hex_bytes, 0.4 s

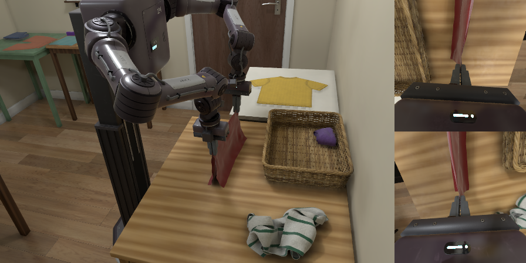R 6 668 898, 4 99 9, 93 0 -36, 2. L 116 667 1181, -4 99 -10, -93 0 36, 2. Base. Camera 820, -4 54 84, 100 8 0

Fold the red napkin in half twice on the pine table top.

86B9C369F7D985F937FFF7E24DB6A47DD86C906FFF800800800
